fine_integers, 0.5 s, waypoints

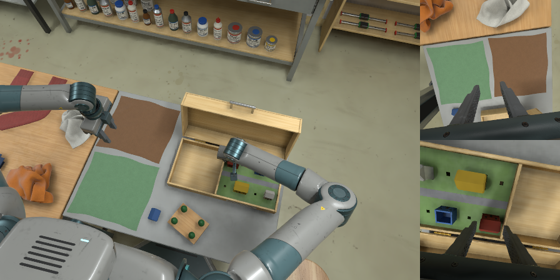R 568 -199 89, 21 0 -98, -2 100 0, 63. L 494 275 254, 0 0 -100, 100 1 0, 49. Base. Camera 137 -209 1265, 39 10 -92, 26 -97 0
56817,-19912,8900,-252,29308,39,6312,49396,27483,25421,22073,22301,13,4874,0,0,0

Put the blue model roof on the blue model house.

50598,-14458,12412,-4714,29002,492,6312,49366,27479,25437,22072,22299,18,4874,13,9,2
